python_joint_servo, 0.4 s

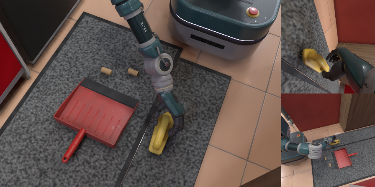R joints 88 27 -134 91 -6 -16 47, 600 -25 94, 66 -10 -75, 2 99 -11, 42, tips 15 18 124, 21 75 125, 4 75 125, -12 76 122, -28 78 109. Torso joints 13. Camera 959 18 1021, -42 -16 -89, -40 91 3
arm.servo_j([1.535, 0.473, -2.334, 1.580, -0.111, -0.276, 0.815])
arm.gripper.move(0.042)
arm.move_thumb(0.015, 0.018, 0.124)
arm.move_index(0.021, 0.075, 0.125)
arm.move_middle(0.004, 0.075, 0.125)
arm.move_ring(-0.012, 0.076, 0.122)
arm.move_little(-0.028, 0.078, 0.109)
torso.move(0.013)

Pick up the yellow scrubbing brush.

arm.servo_j([1.494, 0.475, -2.313, 1.554, -0.134, -0.274, 0.808])
arm.move_thumb(0.015, 0.017, 0.124)
arm.move_little(-0.027, 0.079, 0.109)
